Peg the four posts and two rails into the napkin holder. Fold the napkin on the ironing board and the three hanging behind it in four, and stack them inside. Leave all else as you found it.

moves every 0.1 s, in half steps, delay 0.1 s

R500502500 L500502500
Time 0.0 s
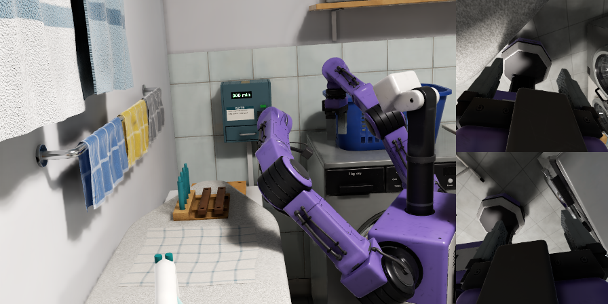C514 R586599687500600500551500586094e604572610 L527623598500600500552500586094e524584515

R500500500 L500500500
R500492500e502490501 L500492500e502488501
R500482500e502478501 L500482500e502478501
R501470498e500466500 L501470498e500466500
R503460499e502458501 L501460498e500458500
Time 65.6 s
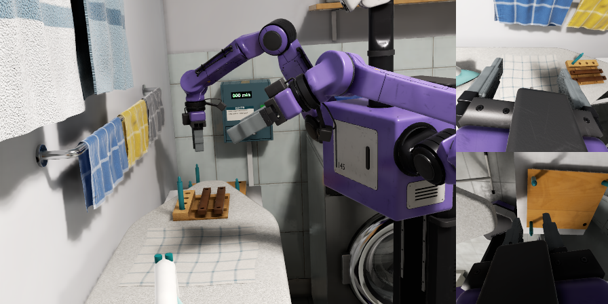C514 R469600678499600500479499598036e535513641 L502552501415547523526500597094e621554456

R492486383499484497500
R494486384498482499500
R494486384498482499500
R494486384498482499500
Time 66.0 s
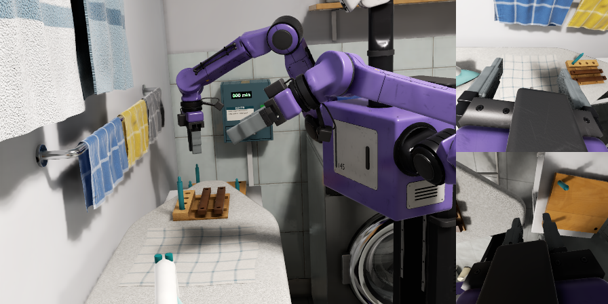C514 R467597657499600500469499595036e539512630 L501552501415547523526500597094e621554456

R495486382498484499500e523502453
R494486384498484499500e521500463
R494486384498484499500e519502471
R494486384498484499500
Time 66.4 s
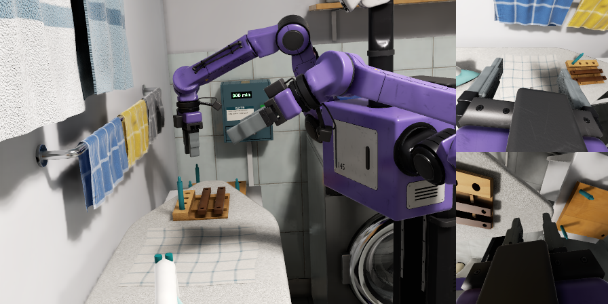C514 R467595638500600500461500592036e544512621 L501552501415547523526500597094e621554456

R493486385498484499500
R494486384498482499500
R494486384498482499500e499502491
R495486386499484502500e493500502
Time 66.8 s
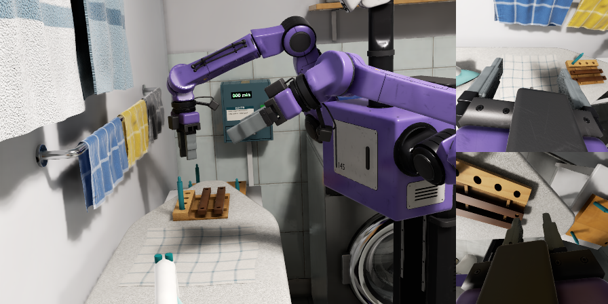C514 R466591614500600500450500587036e546513616 L501552501415547523526500597094e621554456

R495486386499484502500e485500512
R495486386497484501500e480508502
R493488387498484499500e470512500
R492498402498486499500e469516491
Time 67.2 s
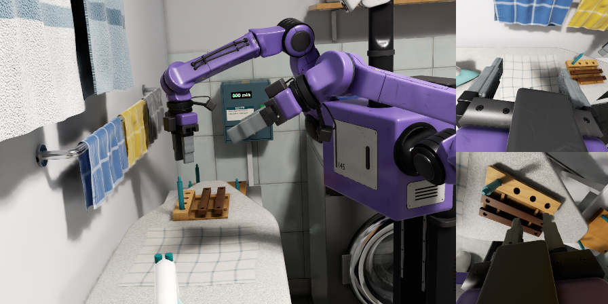C514 R465588593499600500441500581036e544513616 L502552501415547523526500597094e621554456

R490510420498486499500e469518485
R490520431498488499500e466520488
R489526439500490500500e465520490
R492542457499494502500
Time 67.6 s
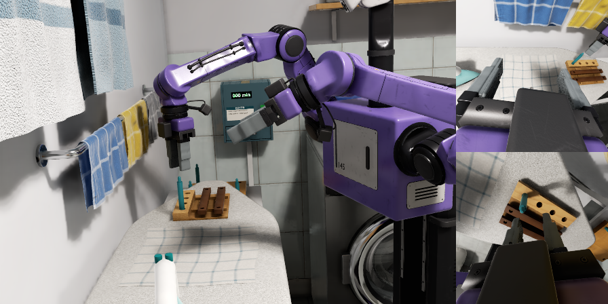C514 R463589580500600500435500576036e538517614 L501552501415547523526500597094e621554456

R496560480
R499572496
R501574503
R499574502
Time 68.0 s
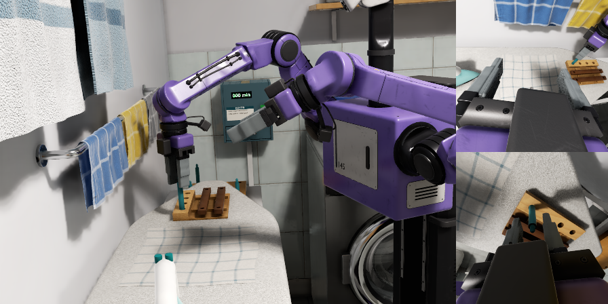C514 R462600574499600500433500575036e534520612 L502552501415547523526500597094e621554456

R499570502
R500548500
Re492504506
hold
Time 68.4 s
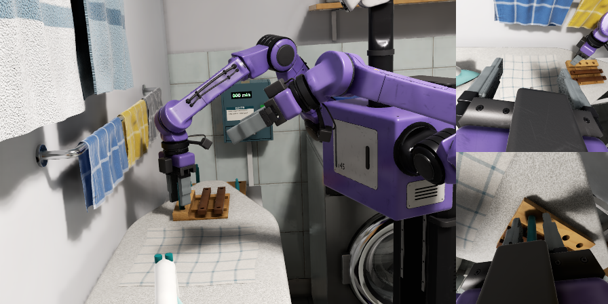C514 R462611574499600500433500575036e531523610 L501552501415547523526500597094e621554456

hold
hold
R500502500500500500464
hold
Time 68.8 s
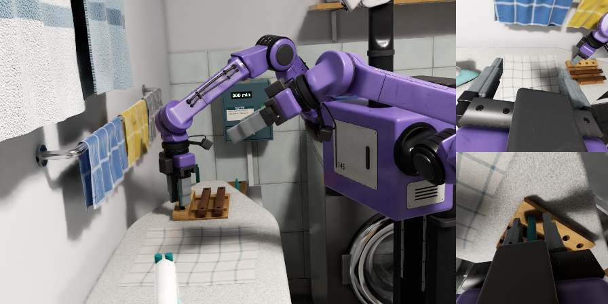C514 R462611574499600499433500575031e530523611 L501552501415547523526500597094e621554456

hold
hold
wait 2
R500478500
R500456500
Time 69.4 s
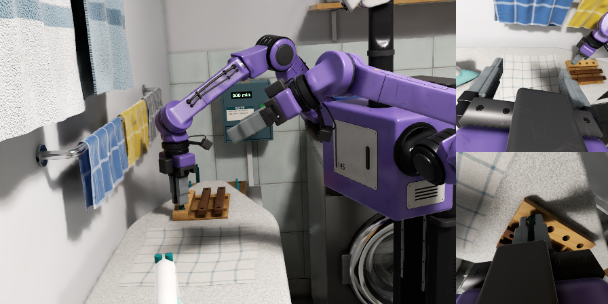C514 R462611574499600500433500575013e530523611 L501552501415547523526500597094e621554456

R501448503
R504458506
R504466506
R504468512
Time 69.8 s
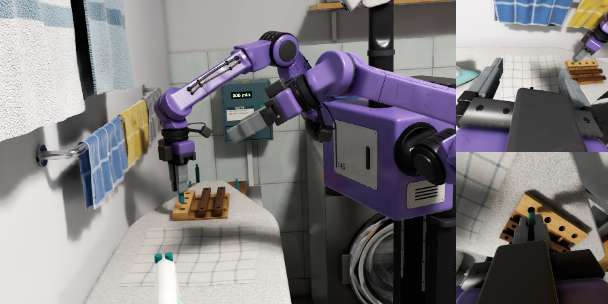C514 R463602575499600499433500575013e532520612 L502552501415547523526500597094e621554456

R511472542501506498500
R519478579501514498500
R525490606500520500500
R525500617500520500500
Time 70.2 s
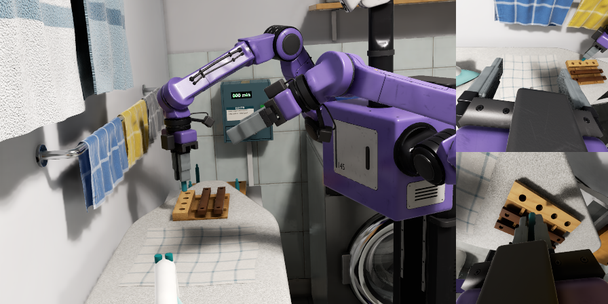C514 R464598581500600500436500577013e536516617 L501552500415547523526500597094e621554456

R525508617500518500500
R523510616501516498500e534476543
R524510614501516498500
R524508614503516499500
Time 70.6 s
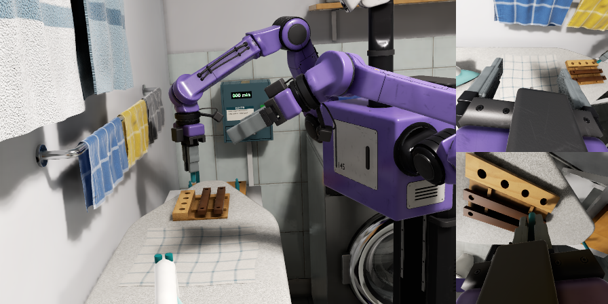C514 R469598605499600499447501585013e543511627 L501552501415547523526500597094e621554456

R525510617503518499500
R523510616502518501500e532492500
R523510616500516500500e529496472
R524508614502516501500e521500465
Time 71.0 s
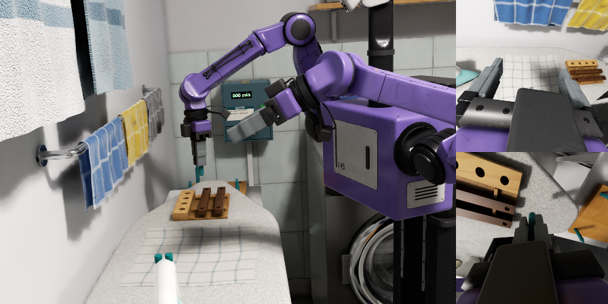C514 R473599624500600499455501589013e548508633 L501552501415547523526500597094e621554456

R524508614503516499500e510500484
R523508616503518499500e503500503
R523510618502518501500e494500504
R523510616502518501500e484504492
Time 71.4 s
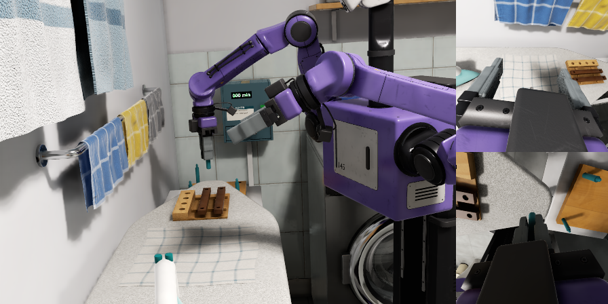C514 R478600647500600499466501594013e551508630 L501552501415547523526500597094e621554456

R523510616502516501500e471510479
R524508614503516499500e459516477
R523508616503516499500e449522482
R523510616503518499500e446522498
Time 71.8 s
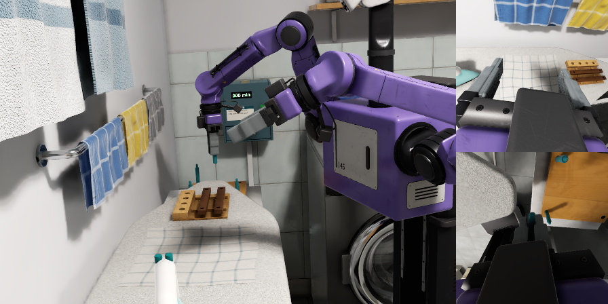C514 R482602668499600499477501597013e546509628 L502552501415547523526500597094e621554456

R525518617502516501500e442522514
R530526616502516501500e448518535
R531530617502514501500e456516554
R532532615503516499500
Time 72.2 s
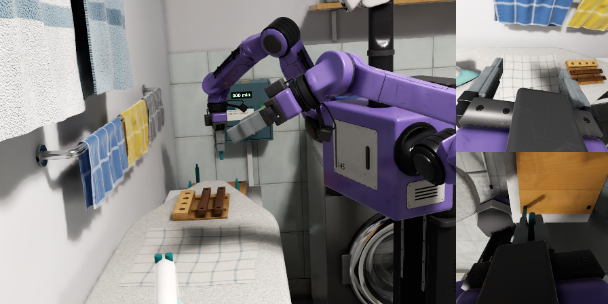C514 R487605690499600499487501599013e536513631 L501552501415547523526500597094e621554456

R531532617503514499500
R531534617503514499500
R532534615502514501500
R531536612502514501500
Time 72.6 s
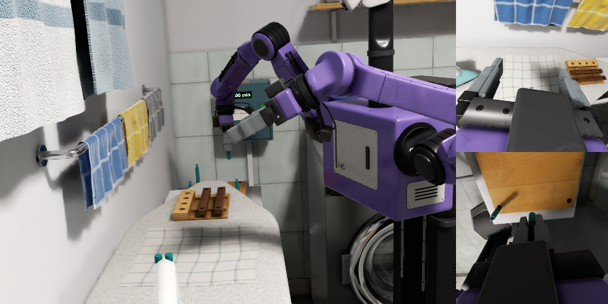C514 R492610708500600499495501600013e530516645 L501552501415547523526500597094e621554456

R525544598502512501500
R520554583502510501500e478536569
R517560574
R517564567502506501500
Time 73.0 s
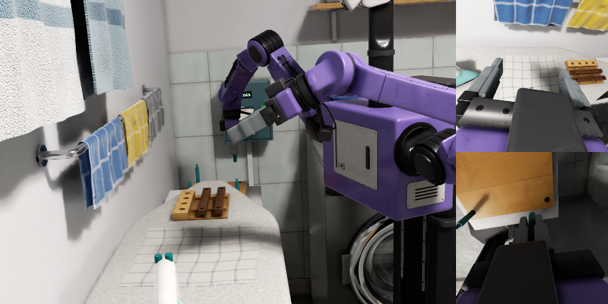C514 R498619728499600499504501600013e527521660 L502552501415547523526500597094e621554456

R512570551
R506576532
R500566513
R499552504
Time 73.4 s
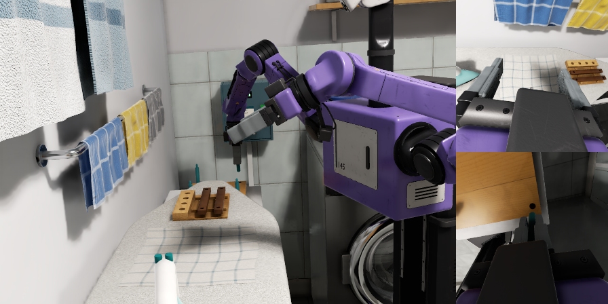C514 R500631737499600500506501600013e525528671 L502552501415547523526500597094e621554456

R498540499
R500536500
R500526500
hold
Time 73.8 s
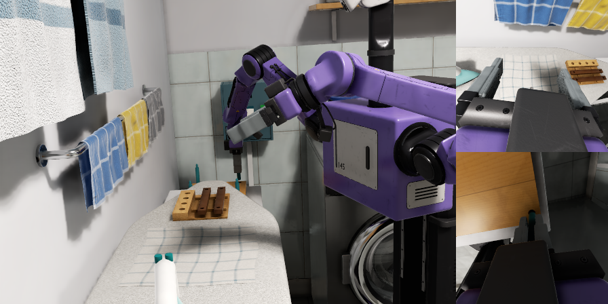C514 R500639737499600500506500600013e523532674 L501552501415547523526500597094e621554456

hold
hold
R503502499
R503506497
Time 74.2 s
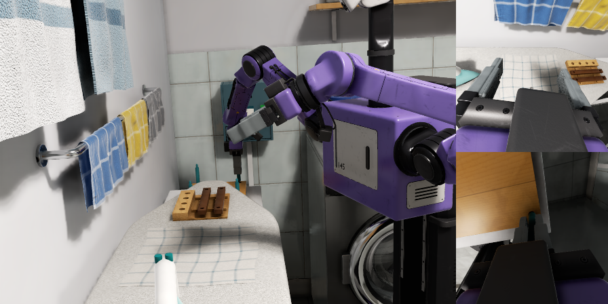C514 R500639737499600500505500600013e523533675 L501552501415547523526500597094e621554456

R503508497
R501510498
R501510498
R500510500
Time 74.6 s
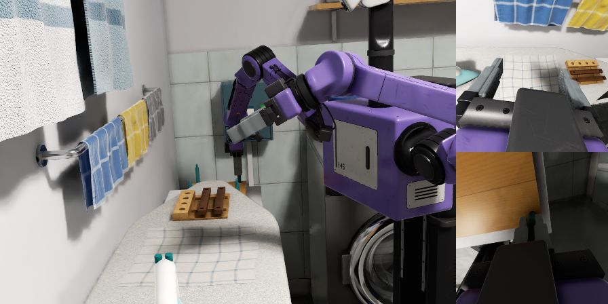C514 R500640736499600500506500600013e523533675 L501552501415547523526500597094e621554456

R500512500
R500516500
R500520500
R500520500
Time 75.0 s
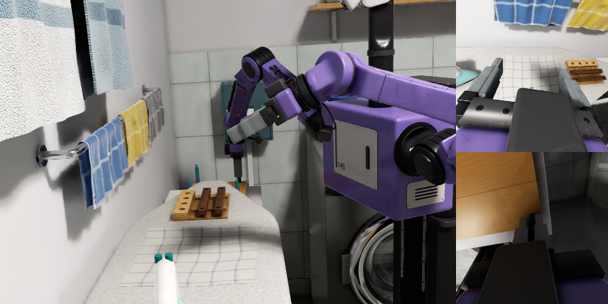C514 R500642736499600500506500600013e522534676 L501552501415547523526500597094e621554456

R500518500
R500518500
R500516500
R500514500
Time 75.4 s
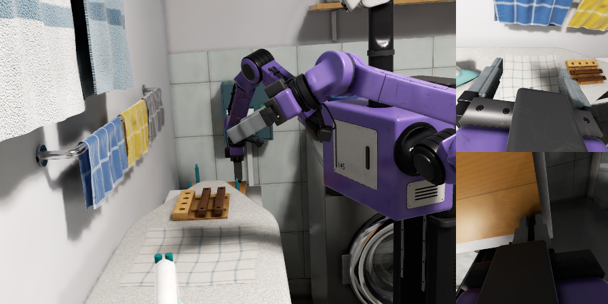C514 R500645736499600500506500600013e522536677 L501552501415547523526500597094e621554456

R500514500
R500518500
hold
hold
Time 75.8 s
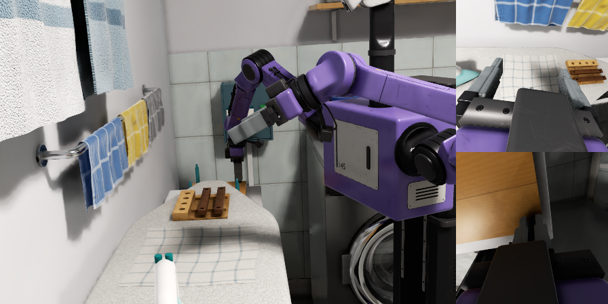C514 R500646736499600500505500600013e522536678 L502552500415546523526500597094e621554456

hold
hold
hold
hold
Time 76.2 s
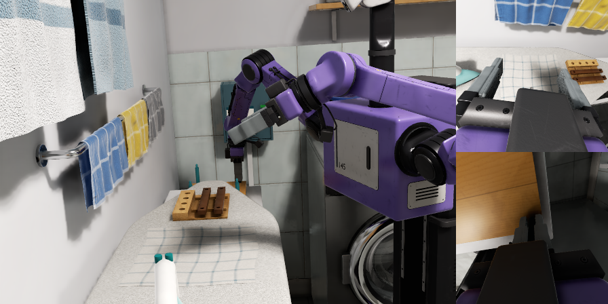C514 R500646736499600501505500600013e522536678 L502552500415547523526500597094e621554456

hold
hold
hold
R500510500
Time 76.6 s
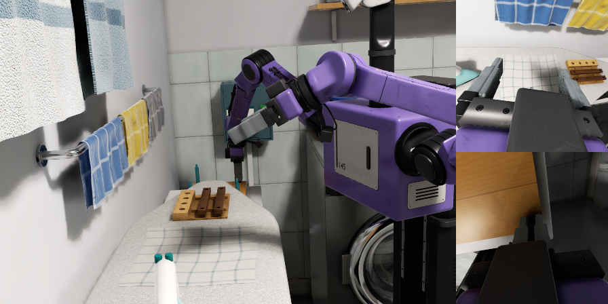C514 R500646736499600501505500600013e522536678 L502552500415547523526500597094e621554456

R500504500498500499520e494500492
Re494500492
hold
hold
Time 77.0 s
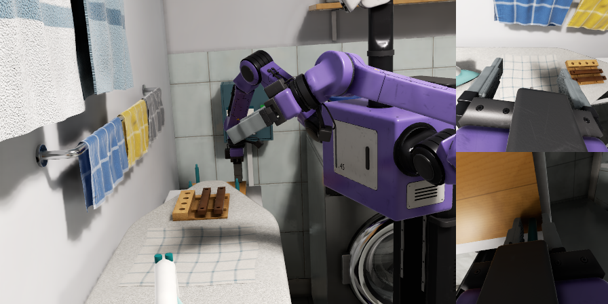C514 R500646736499600500505500600033e521537677 L501552501415547523526500597094e621554456

hold
R500498500
R500490500
R500460500
